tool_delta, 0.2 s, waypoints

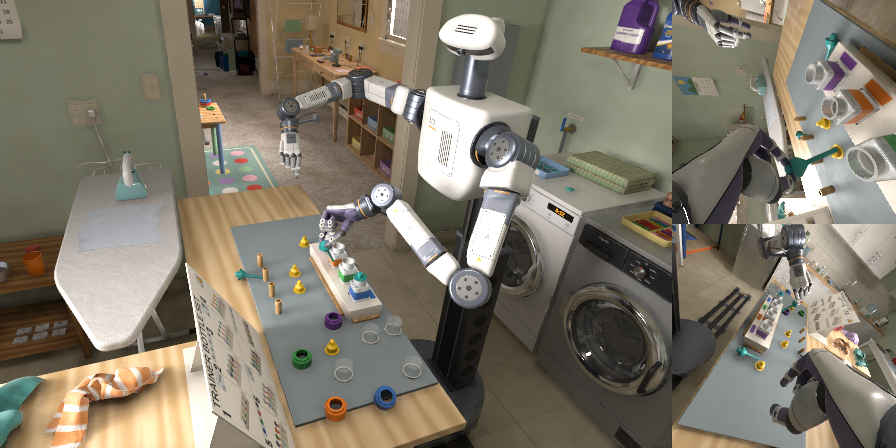R -121 639 1463, 0 100 1, 17 0 -98, 16, tips 15 25 124, 15 69 126, 7 44 74, -10 40 66, -21 39 59. L -6 680 1069, -54 72 -44, 63 0 -78, 3, tips 15 -35 124, 16 -60 125, 7 -45 63, -10 -42 56, -22 -42 51. Base. Camera 866, 2 50 86, 100 -4 0

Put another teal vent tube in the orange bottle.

R500500500500500500499t500500500i500500500m500500500r500500500l500500500 L514478448498473499497t501487496i502513495m500500500r500500500l500500500 B500500500
